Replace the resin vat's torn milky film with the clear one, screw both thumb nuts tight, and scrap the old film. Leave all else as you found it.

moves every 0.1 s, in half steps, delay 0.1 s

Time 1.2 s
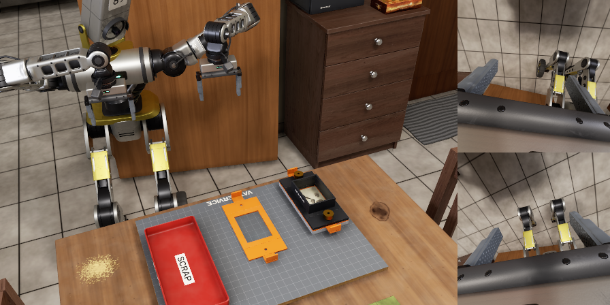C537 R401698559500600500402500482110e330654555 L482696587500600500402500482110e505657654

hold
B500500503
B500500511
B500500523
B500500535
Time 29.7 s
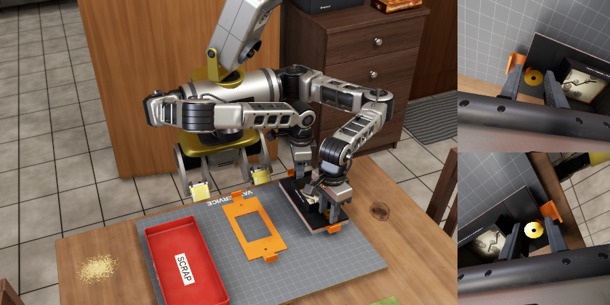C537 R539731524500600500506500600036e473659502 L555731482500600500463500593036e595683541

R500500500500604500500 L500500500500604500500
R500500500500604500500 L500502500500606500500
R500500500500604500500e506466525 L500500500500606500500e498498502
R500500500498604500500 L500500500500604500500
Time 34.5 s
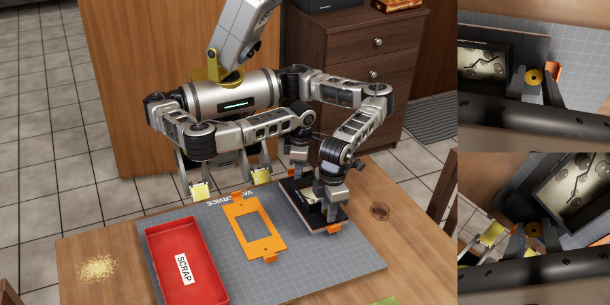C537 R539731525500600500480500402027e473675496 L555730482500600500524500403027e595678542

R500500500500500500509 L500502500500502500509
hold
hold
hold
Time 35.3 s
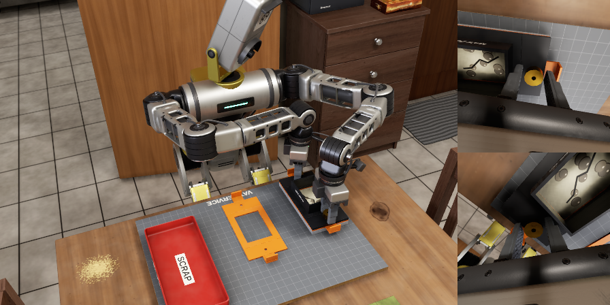C537 R539731524500600500478500402036e473675496 L555731482500600500521500402036e595678542

R502500500500600500500 L500500500500600500500
R500500500500604500500 L500500500500604500500
R500502500500604500500 L500500500500604500500e500502500
R500500498500604500500 L500500500500604500500
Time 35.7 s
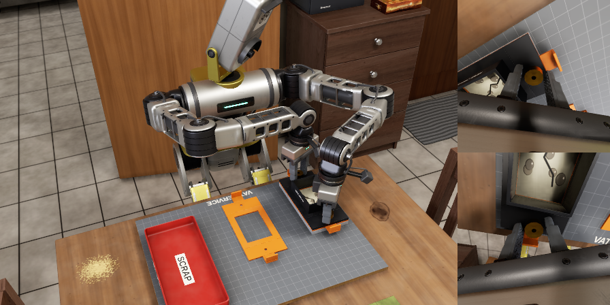C537 R540731525500600500422500437036e473672496 L554731482500600500456500410036e595680542

R500500500500604500500e497476506 L500500500500604500500
R500500500500604500500 L500500500500606500500
R500500500498604500500 L500500500500606500500
R500500500500604500500 L500500500500604500500e498500498
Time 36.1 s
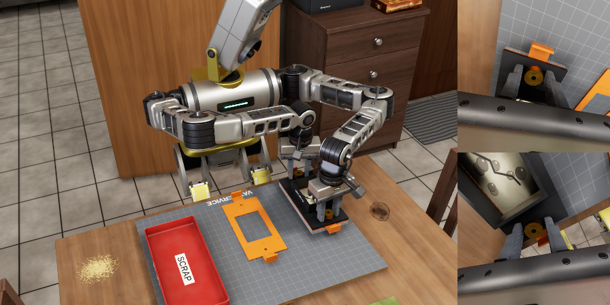C537 R539731524500600500400500509036e473668498 L555731482500600500406500466036e595681541

R500500500500604500500 L500500500500604500500
R500500500500604500500 L500500500500604500500
R500500500500604500500 L500502500500604500500
R500500500500604500500 L500500500500604500500e498500498
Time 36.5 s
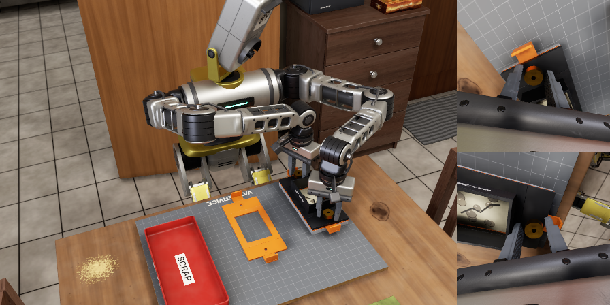C537 R540731524500600500435500576036e473664499 L555731482500600500409500541036e595682541

R500500500500604500500 L500500500500604498500
R500500500500604500500e501470514 L500500500500604498500
R500500500500604500500 L500500500500604500500
R500500500498604500500 L500500500500604500500
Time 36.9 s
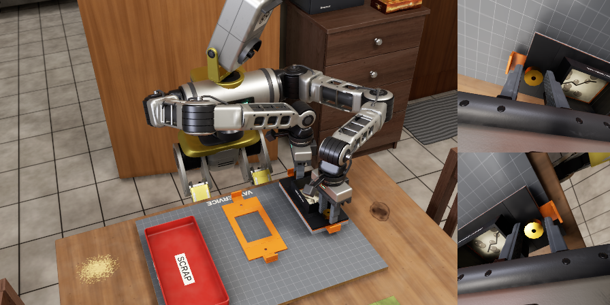C537 R540731524500600500506500600036e473659501 L555731482501600500463500593036e595682541

R500500500500604500500 L500502500500604500500
R500500500500604500500 L498500500500606500500e500500500
R500500500500606500500 L500500500500606500500
R500500500500606500500 L500498500500604500500
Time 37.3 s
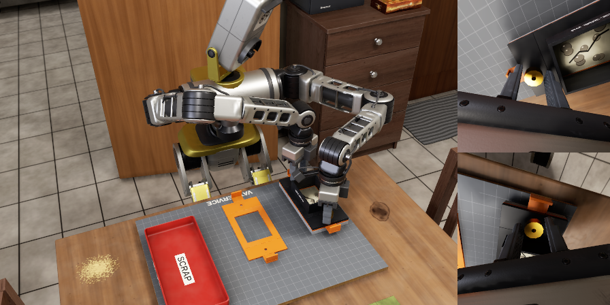C537 R540731524500600500574500568036e474654505 L554731482500600500539500592036e595683541

R500500500500604500500 L500500500500604500500
R500500500500604500500 L500500500500604500500e500498500
R500500500500604500500 L500500500500604500500
R500500500500596500500 L500500500500596500500
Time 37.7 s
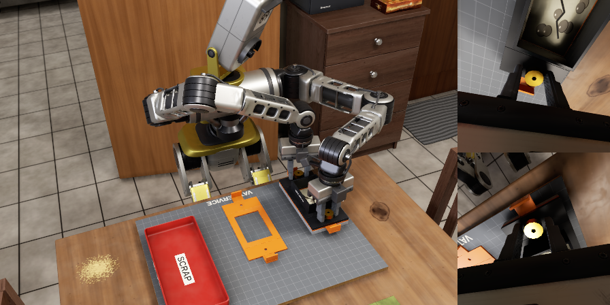C537 R540731524500600500600500496036e475648510 L554731482500600500592500539036e595684541

R500500500500560500500 L500502500500562500500
R500498500500522500500 L500500500500524500500
hold
R500500500500500500464 L500500500500500500464
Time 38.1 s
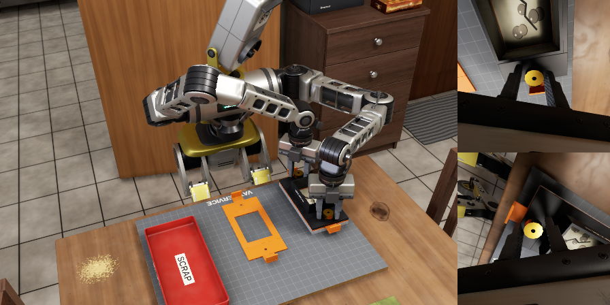C537 R540731524500600500588500452036e475644514 L554731482500600500600500493036e595684541

hold
hold
hold
R500500500500492500500 L500500500500492500500
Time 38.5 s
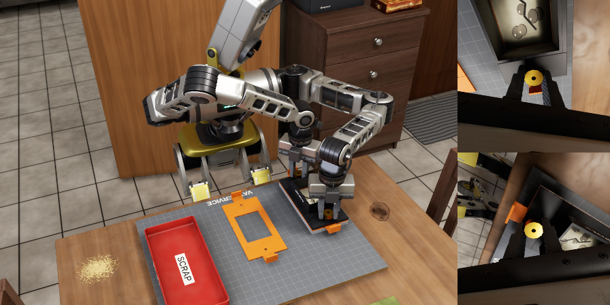C537 R540731524500600500588500452026e475644514 L555731482500600500600500493026e595684541

R500500500500456500500 L500500500500456500500
R500500500500418500500 L500500500500418500500e498494498
R500500500500400500500 L500500500500400500500
R500500500500398500500 L500500500500396500500
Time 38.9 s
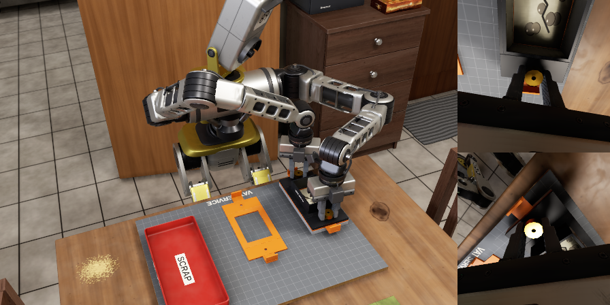C537 R540731524500600500600500490026e475647511 L554731482500600500594500533026e595684541

R500500500500396500500 L500500500500396500500e500492502
R500500500500396500500e496526482 L500500500500396500500
R500500500500396500500 L500500500500396500500
R500500500500396500500 L500500500500394500500
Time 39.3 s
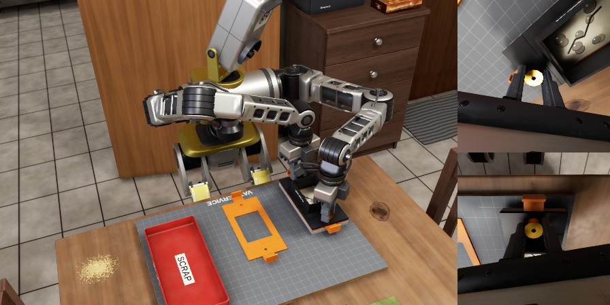C537 R540731524500600500578500562026e474653506 L554731482500600500545500589026e595682541

R500500500500396500500 L500500500500394500500
R500500500500396500500 L500500500500396500500
R500500500500396500500 L500500500500396500500
R500500500500396500500 L500500500500396500500e500492502
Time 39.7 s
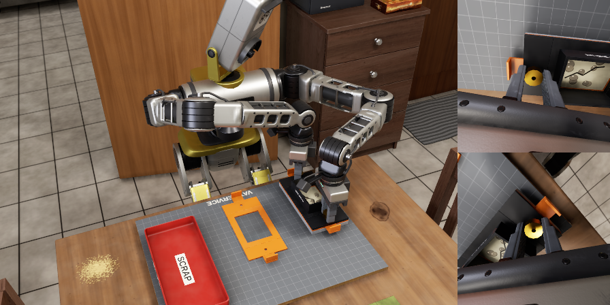C537 R540731524500600500513500599026e473658502 L554731482500600500470500595026e595683541

R500500500500394500500e499520490 L500500500500396500500
R500500500500394500500 L500500500500396500500
R500500500500396500500 L500500500500394500500
R500500500500396500500 L500500500500394500500
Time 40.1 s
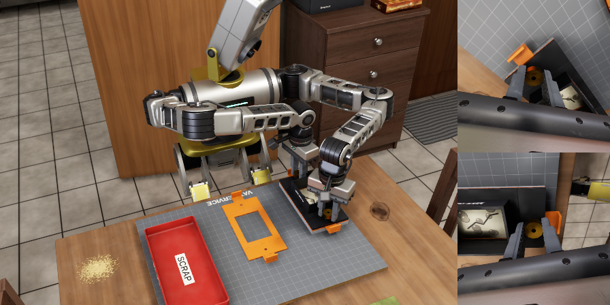C537 R540731524500600500440500580026e473663499 L554731482500600500412500548026e595681541

R500500500500396500500 L500500500500396500500
R500500500500396500500 L500500500500396500500
R500500500500396500500 L500500500500396500500e500490502
R500500500500396500500 L500500500500396500500
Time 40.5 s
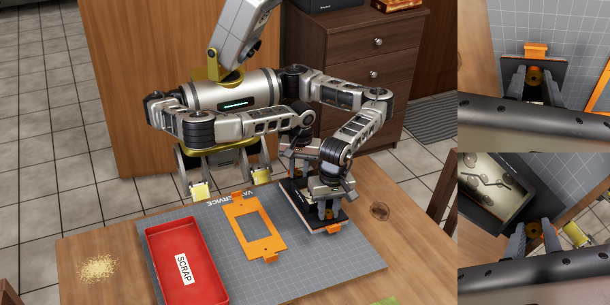C537 R540731525500600500401500516026e473668498 L554731482500600500404500473026e595681541

R500500500500396500500 L500500500500396500500
R500500500500394500500e498510496 L500500500500394500500
R500500500500394500500 L500500500500394500500
R500500500500396500500 L500500500500396500500
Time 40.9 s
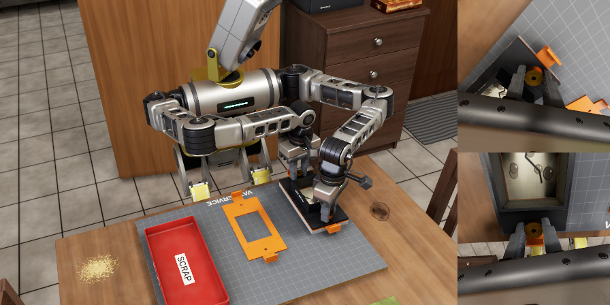C537 R539731524500600500418500442026e473672497 L555731482500600500450500413026e595680542

R500500500500396500500 L500500500500396500500e498490500
R500500500500402500500 L500500500500402500500
R500500500500438500500 L500500500500438500500
hold
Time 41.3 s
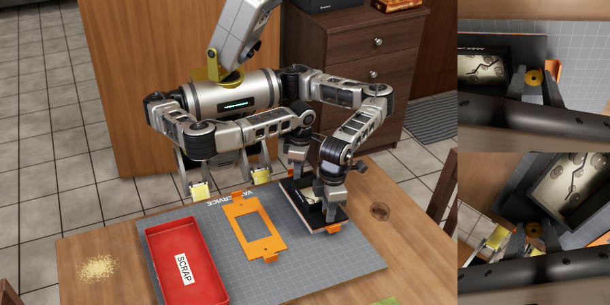C537 R539731524500600500476500403026e473675496 L555731482500600500519500402026e595678542

R500500500500496500500 L500500500500496500500
hold
hold
R500500500500500500510 L500500500500500500510
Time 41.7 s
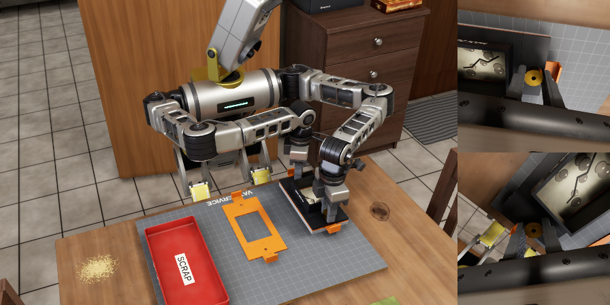C537 R539731524500600500480500402026e473675496 L555731482500600500523500403026e595678542

hold
hold
hold
R500500500500508500500 L500500500500508500500
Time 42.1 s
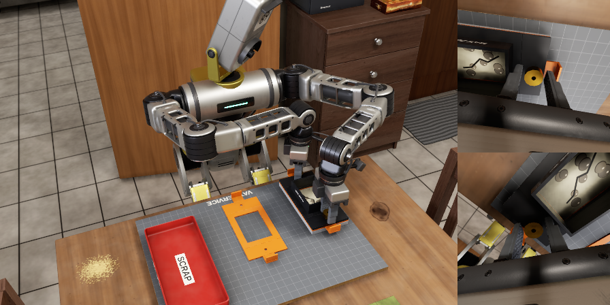C537 R539731524500600500480500402036e473675496 L554731482500600500523500403036e595678542

R500502500500546500500 L500500500500546500500
R500502500500588500500 L500500500500588500500
R500500500500608500500 L500500500500608500500e498506496
R500498500500612500500 L500500500500612500500
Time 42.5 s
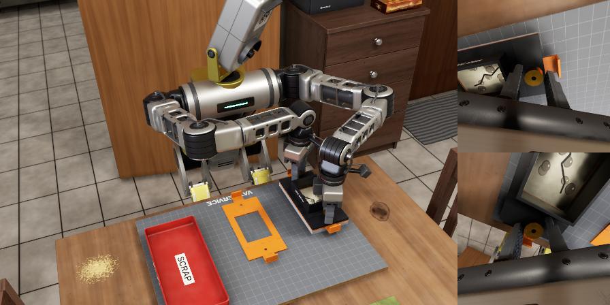C537 R540731524500600500441500419036e473674496 L554731482499600500480500402036e595679542

R500500500500612500500 L498500500500612500500e498502498
R500502500500612500500e497478506 L500502500500612500500
R500500500500612500500 L500500500500612500500
R500498500500612500500 L500500500500612500500
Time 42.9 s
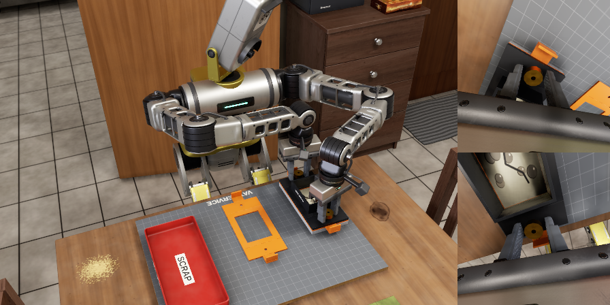C537 R539731524500600500401500489036e473670497 L554731482500600500415500448036e595680541

R500500500500612500500 L500500500500612500500e498502498
R500500500500614500500 L500500500500614500500
R500500500500614500500 L500498500500614500500
R500500500500612500500 L500500500500612500500e500500500
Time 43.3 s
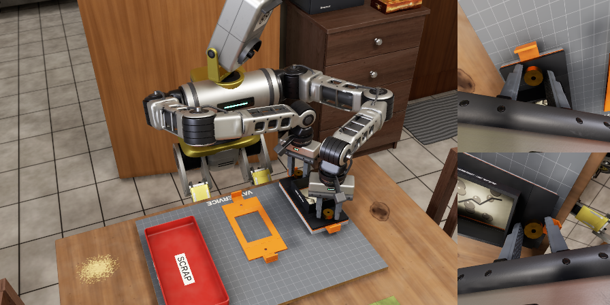C537 R539731525500600500425500566036e473666498 L554731482500600500404500528036e595681541

R500500500500612500500 L500500500500612500500
R500500500500612500500e501470514 L500500500500612500500
R500500500500612500500 L500502500500612500500
R500500500498612500500 L500500500498612500500
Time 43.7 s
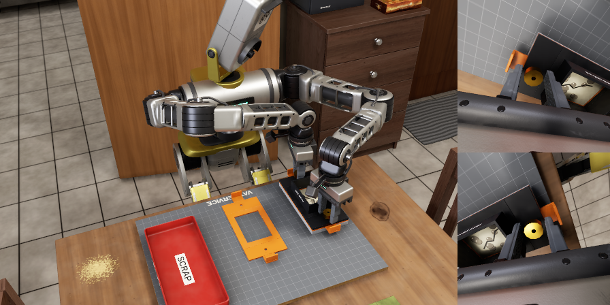C537 R539731524500600500498500600036e473661501 L554731482500600501456499590036e595682541

R500500500500612500500 L500500500498612500500e502498502
R500500500500612500500 L500500500500612500500
R500500500500612500500 L500500500500612500500
R500500500500612500500 L500502500500612500500
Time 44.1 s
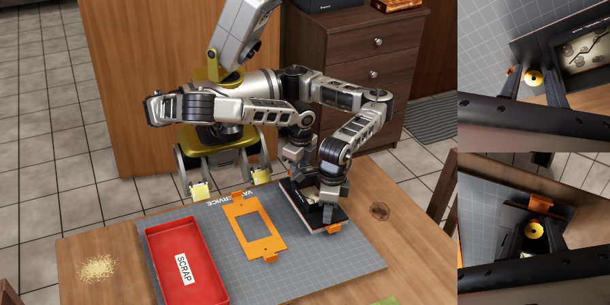C537 R539731524500600500572500569036e473655504 L554731482500600500536500593036e595683541

R500500500500612500500 L500500500500612500500e500498500
R500500500500612500500 L500500500500614500500
R500500500500612500500 L500500500500614500500
R500500500500604500500 L500500500500604500500
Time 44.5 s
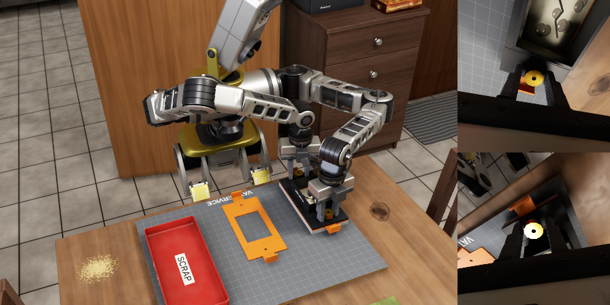C537 R540731524500600500600500493036e474649509 L554731482500600500593500536036e595683541

R500500500500566500500 L500500500500566500500
R500500500500524500500 L500500500
L500500500500504500500
R500500500500500500464 L500500500498500500464
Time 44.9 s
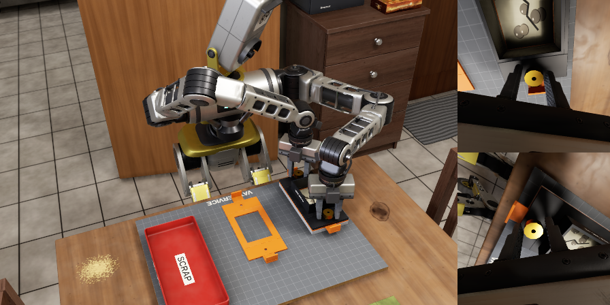C537 R540731524500600500589500455036e475645513 L554731482500600500600500497036e595684541

hold
hold
hold
R500500500500492500500 L500500500500492500500
R500500500500454500500 L500500500500454500500e498496498
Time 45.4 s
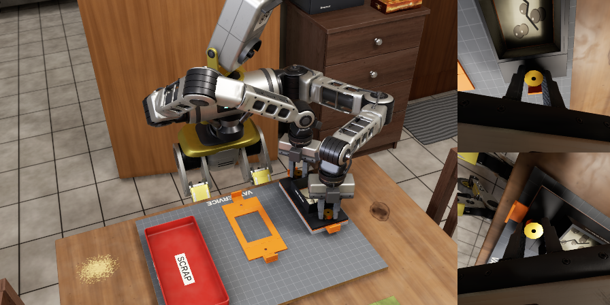C537 R539731524500600500589500455027e475645513 L554731482500600499600500497027e595684541

R500500500500412500500 L500500500500412500500
R500500500500392500500 L500500500500392500500e498494498
R500500500500388500500 L500500500500388500500
R500500500500388500500 L500500500500388500500
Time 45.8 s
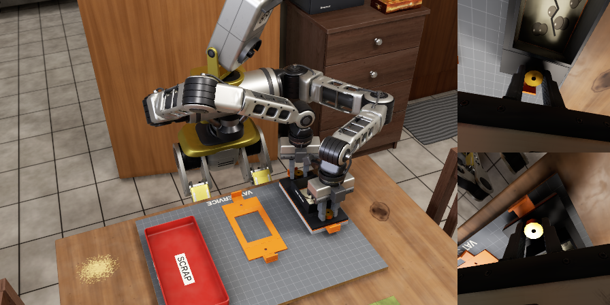C537 R540731524500600500600500507027e474649508 L554731482500600500588500548027e595684541

R500500500500388500500 L500500500500388500500e498492500
R500500500500388500500e495526484 L500500500500388500500
R500500500500388500500 L500500500500386500500
R500500500500388500500 L500500500500386500500
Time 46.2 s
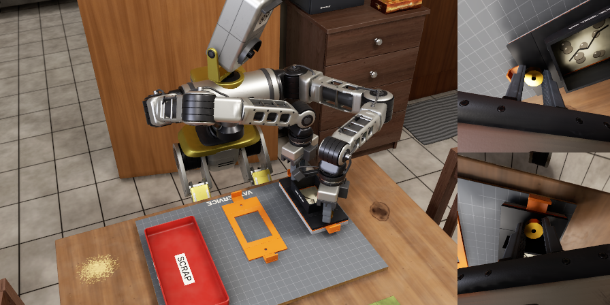C537 R540731524500600500562500578027e473656504 L554731482501600500524500597027e595682541

R500500500500388500500 L500500500500388500500
R500500500500388500500 L500500500500388500500
R500500500500388500500 L500500500500388500500e500492502
R500500500500388500500 L500500500500388500500
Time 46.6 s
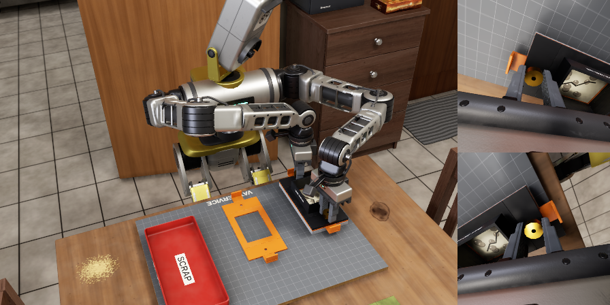C537 R540731525500600500485500599027e473662500 L554731482500600500444500583027e595683541

R500500500500386500500e499518492 L500500500500388500500
R500500500500386500500 L500500500500386500500
R500500500500388500500 L500500500500386500500
R500500500500388500500 L500500500500388500500
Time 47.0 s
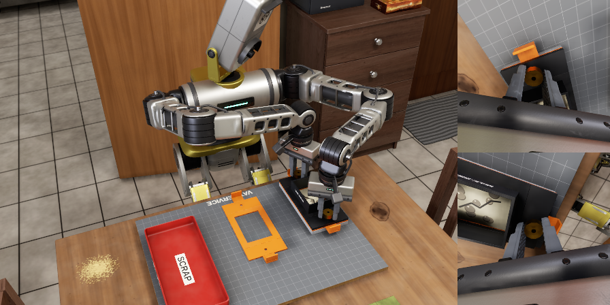C537 R540731525500600500417500555027e473666498 L554731482500600501401500515027e595681541

R500500500500388500500 L500500500500388500500e502490504
R500500500500388500500 L500500500500388500500
R500500500500388500500 L500500500500388500500
R500500500500388500500 L500500500500388500500
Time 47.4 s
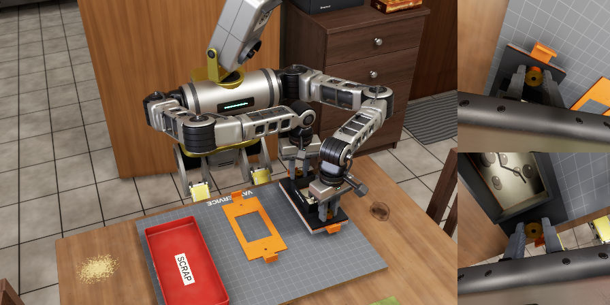C537 R539731525500600500403500476027e473671497 L554731482500600500422500438027e595680541

R500500500500386500500 L500500500500386500500
R500500500500386500500e500510498 L500500500500386500500e500490500
R500498500500396500500 L500500500500396500500
R500494500500434500500 L500496500500434500500
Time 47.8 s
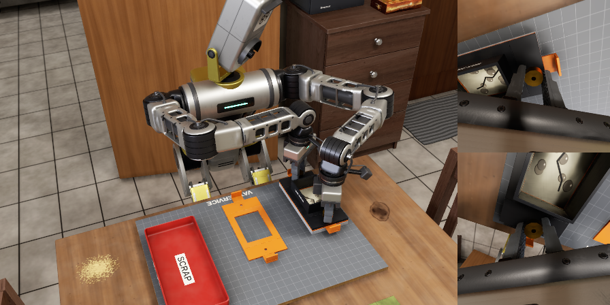C537 R539731524500600500452500412027e473675496 L554731482499600500494500400027e595679542

R500490500 L500490500
R500484500500496500500 L500482500500496500500
R500480500 L498480500
R500486500 L498484500
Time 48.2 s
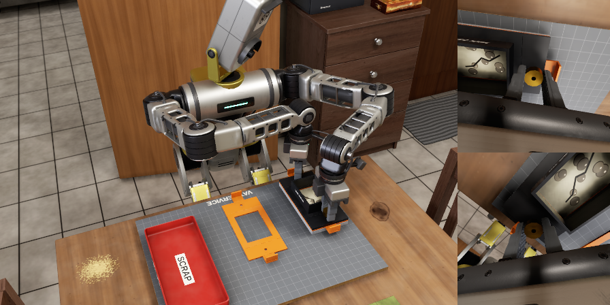C537 R539729524500600500480500402027e473674496 L554729482499600500523500403027e595678542

hold
hold
hold
R481500492500508500500 L481500492500508500500
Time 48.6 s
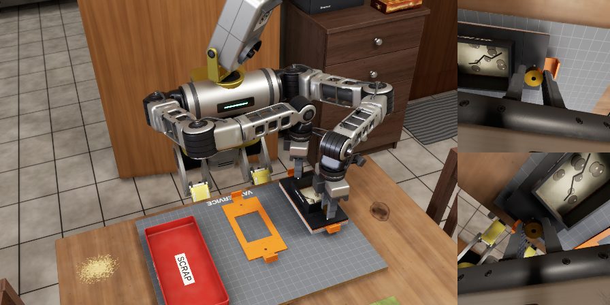C537 R539727524500600500480500402027e473674496 L554727482499600500523500403027e595677542

R455500484500518500500 L457500484500518500500
R432500476500526500500 L434500478500526498500
R422500473500532500500 L422502473500532500500e446496459
R422510473502532500500 L422512473498532500500e443498461
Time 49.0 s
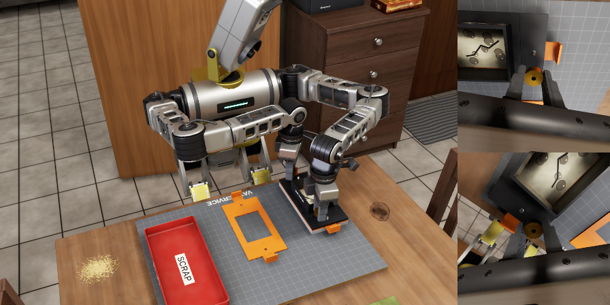C537 R531727521500600500469500405027e465673492 L546727479500600500512500401027e589677537

R434522476502528502500 L434522478498528500500
R459538486500518502500 L461538486500518500500
R482546494 L484546495
R496542500 L498542498
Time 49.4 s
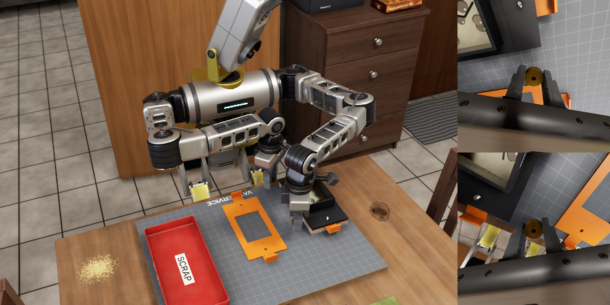C537 R518732517500600500451500413027e452675488 L533731474500600500492500400027e579679530

R500528500 L498528500
R500514500 L500514500
R500504500500500500515 L500504500500500500515
R500500500
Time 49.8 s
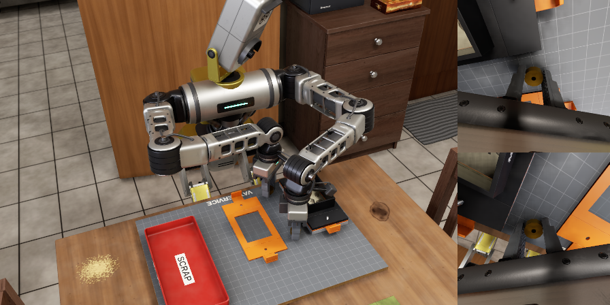C537 R517738516500600500450500413027e451679487 L532738474500600500491500400027e579682529

hold
hold
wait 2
R500486500 L500476500
R500470500 L500448502
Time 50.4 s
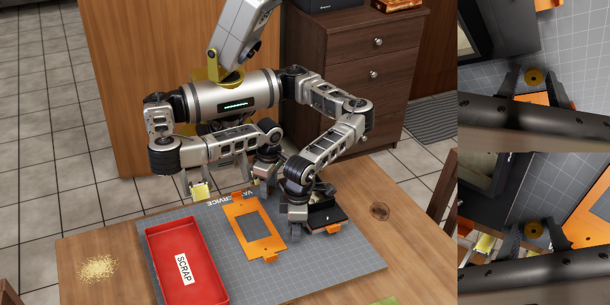C537 R517738516500600500450500413042e451679487 L532738474500600500492500400042e579682529

R500454500e496470504 L502420504
R498446500 L505410509500502500506
R490448501500504500500 L509430515500512500500
R482458500500510500496 L510462521500526500513
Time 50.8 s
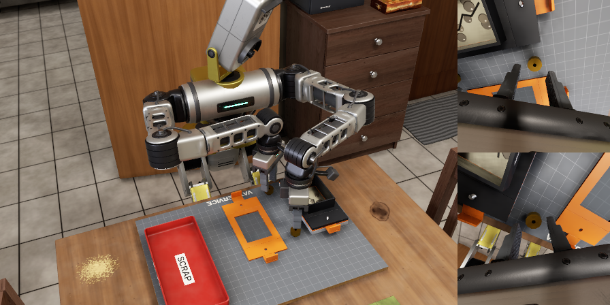C537 R517729516500600500450500413042e451673488 L533723475500600500491500400042e579675530

R482470500500516500500 L514484525500534500500
R482482502500522500497 L515490530500536500507e526494518
R482490502500524500500 L515496532500536500500e526494518
R480492502500524500497 L515498532502538500507
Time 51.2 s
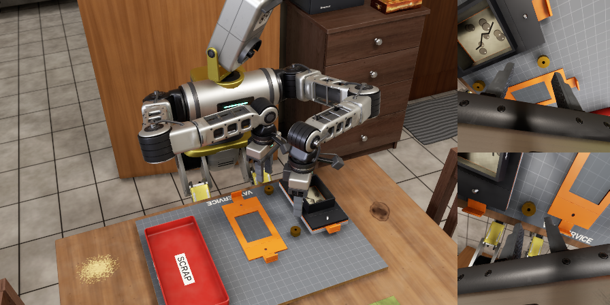C537 R513723517500600500441500419035e447670488 L535717480500600500469500405062e583673534

R478494502500524500500 L517500532502538500500
R474496502502526500497 L517500532500536500506
R474496504502526500500 L517498532500536500500
R476494504500524502497 L517498534500536500507
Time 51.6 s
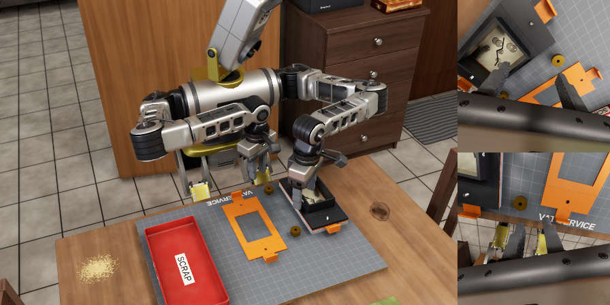C537 R508721517500600500427500432029e442668488 L539717487500600500444500417075e589673538

R476496504500524502500 L517500534500538500500
R474496502500524500497 L517498532500538500507
R474496502500524500500 L517498532502536500500
R476494502500524500500e475486506 L517498534502536498506
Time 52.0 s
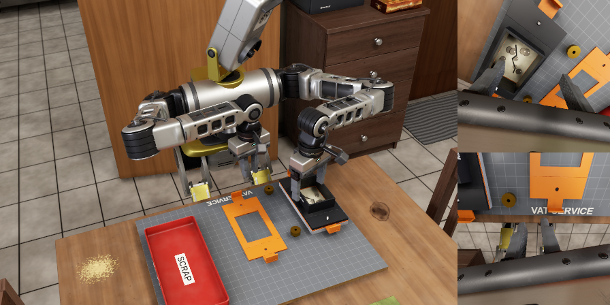C537 R503720518500600500416500446023e437667488 L542717494499600500423499436089e595675543

R478496502500522500500 L517500532500536498500
R480496502500518500497 L513498529500534500503
R486498501500514500500 L512500523500526500500
R490498501500510500500 L508500517502518500500
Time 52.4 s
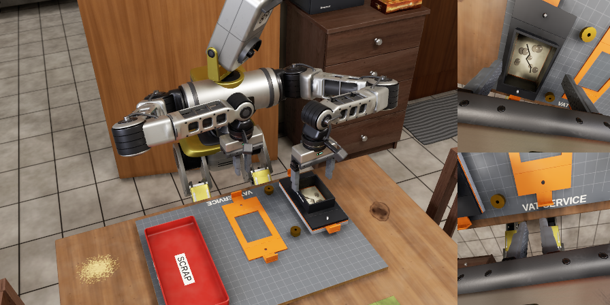C537 R498719518500600500408500461020e432665489 L546716501500600500409500458098e599676547

R494500501500506500500 L505500509502510500500e505494509
hold
hold
hold
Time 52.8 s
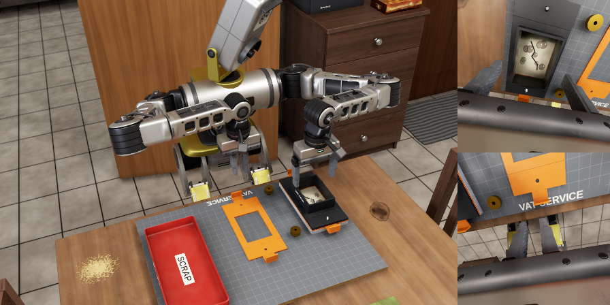C537 R496719518500600500406500465020e430665490 L547717503500600501406500467098e601675549

R502500500500544500500 L498518500
R500500500500588500500 L498538500500502500500
R500500500500606500500e497470512 L500548500
R500500500500606500500 L500548500
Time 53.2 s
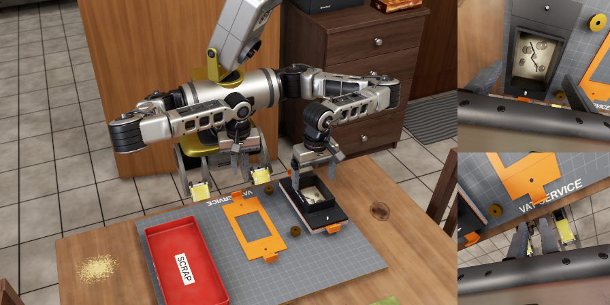C537 R497719518500600500400500496020e430663490 L547720503500600501406500467098e601677549

R500498500500606500500 L500544502
R500500500502608500500e497470516 L500536500
R500500500500608500500 L500520500
R500500500500600500500 L500506500
